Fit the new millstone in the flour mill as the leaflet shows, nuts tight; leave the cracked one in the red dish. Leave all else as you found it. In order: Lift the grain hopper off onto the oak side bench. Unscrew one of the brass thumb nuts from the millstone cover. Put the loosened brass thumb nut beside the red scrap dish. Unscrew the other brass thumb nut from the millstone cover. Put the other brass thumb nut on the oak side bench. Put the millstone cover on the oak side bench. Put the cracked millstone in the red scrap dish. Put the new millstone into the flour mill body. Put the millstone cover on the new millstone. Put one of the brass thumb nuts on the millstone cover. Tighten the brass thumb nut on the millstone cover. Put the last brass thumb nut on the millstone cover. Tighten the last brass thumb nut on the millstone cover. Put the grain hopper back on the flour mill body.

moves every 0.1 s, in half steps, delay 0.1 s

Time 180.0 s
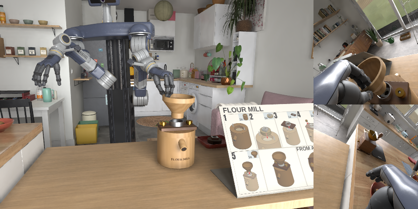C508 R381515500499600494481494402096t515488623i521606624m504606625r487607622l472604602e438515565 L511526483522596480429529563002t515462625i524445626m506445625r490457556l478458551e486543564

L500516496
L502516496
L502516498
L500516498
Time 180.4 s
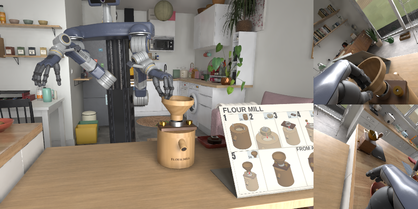C508 R381515500499600494481494402096t515488623i521606624m504606625r487607622l472604602e438515565 L510529483522596480429529564002t515462625i524445626m506445625r490457556l478458551e486543567

L500516498
L502516498
L504516498
L504516498
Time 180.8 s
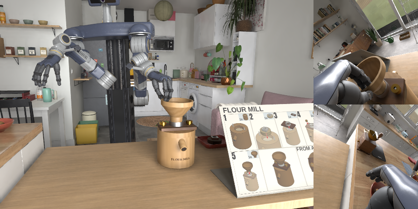C508 R381515500499600494481494402096t515488623i521606624m504606625r487607622l472604602e438515565 L510531483522596480429530564002t515462625i524445626m506445625r490457556l478458551e487544569

L502516498
L502516496
L502516496
L502516498
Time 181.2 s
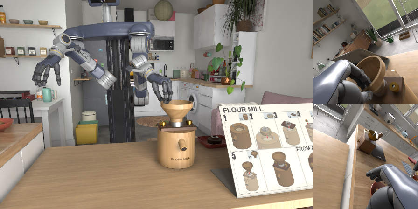C508 R381515500499600494481494402096t515488623i521606624m504606625r487607622l472604602e438515565 L510534483522596480429530563002t515462625i524445626m506445625r490457556l478458551e487544572

hold
L504508498t501488496i499505498
hold
hold
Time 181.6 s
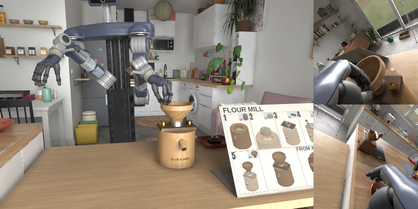C508 R381515500499600494481494402096t515488623i521606624m504606625r487607622l472604602e438515565 L509535484522596480429530564001t515462625i524445625m506445625r490457556l478458551e487544573

Lt501490496i499505498m499506497
Lt500495499i500502500m500503499
Lt500501500i500499500m500499500
Lt500502500i500498500m500498500
Lt500503500i500497500m500497500
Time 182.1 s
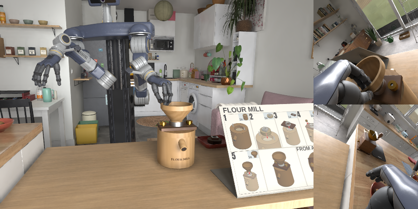C508 R381515500499600494481494402096t515488623i521606624m504606625r487607622l472604602e438515565 L509535484522596480429530564004t515463625i524444626m506444625r490457556l478458551e487544573

Lt500504500i500496500m500496500
Lt500509500i500492500m500491500r500501502l500501501
Lt500516500i500484500m500484500r500502506l501502505
Li500486500m500486500r500501504l500502504
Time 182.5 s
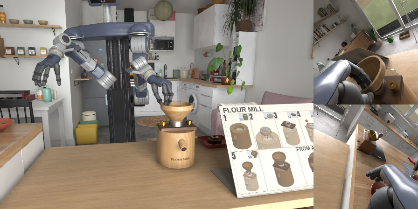C508 R381515500499600494481494402096t515488623i521606624m504606625r487607622l472604602e438515565 L509535484522595480429530564018t515470625i524437626m506437625r490458557l478459551e487544573

Lr500503504l501502504
Lr500502504l501501504
hold
Ll500500503
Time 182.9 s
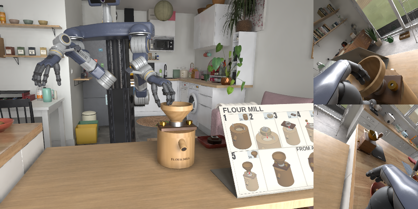C508 R381515500499600494481494402096t515488623i521606624m504606625r487607622l472604602e438515565 L509535484522595480429530564041t515481625i524425626m506425625r490461563l479461557e487544573

Lr500500502
hold
L502494500r500499501
L498476502r500499501
L492454501
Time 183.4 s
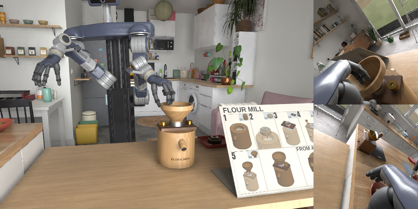C508 R381515500499600494481494402096t515488623i521606624m504606625r487607622l472604602e438515565 L509533484522595480429530564041t515481625i524425626m506425625r490460565l478461559e487544571

L484436498
L478430484
L473434465
L472458455
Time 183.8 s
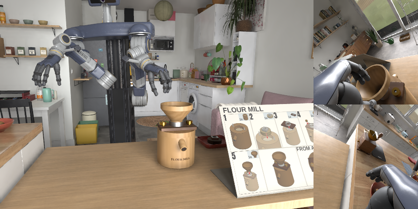C508 R381515500499600494481494402096t515488623i521606624m504606625r487607622l472604602e438515565 L504518482522595480429530563041t515481625i524425626m506425625r490460566l478461559e483541552

L473488453
L481514464
L492528479
L501528492
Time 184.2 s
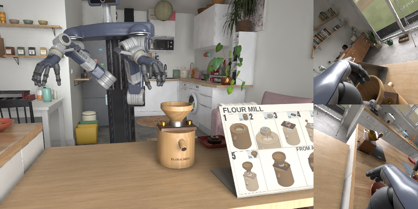C508 R381516500499600494481494402096t515488623i521606624m504606625r487607622l472604602e438515566 L498516474522596480429529564041t515481625i524425626m506425625r490460566l478461559e482539547

hold
L504508496
hold
hold
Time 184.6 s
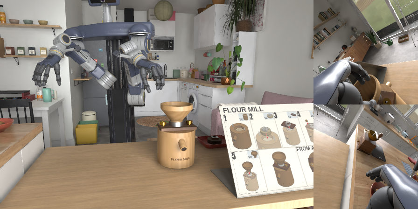C508 R381515500499600494481494402096t515488623i521606624m504606625r487607622l472604602e438515565 L498518474522596480429530564041t515481625i524425626m506425625r490460566l478461559e482540548

hold
hold
hold
hold
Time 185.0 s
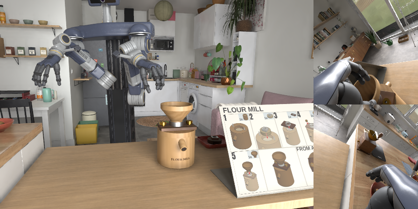C508 R381515500499600494481494402096t515488623i521606624m504606625r487607622l472604602e438515565 L498518474522596480429530564041t515481625i524425626m506425625r490460566l478461559e482540548

hold
hold
hold
hold
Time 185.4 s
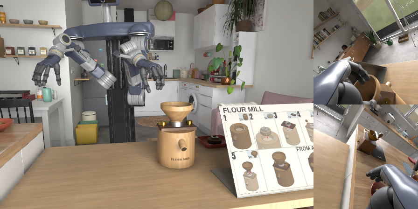C508 R381515500499600494481494402096t515488623i521606624m504606625r487607622l472604602e438515565 L498518474522596480429530564041t515481625i524425626m506425625r490460566l478461559e482540548

done
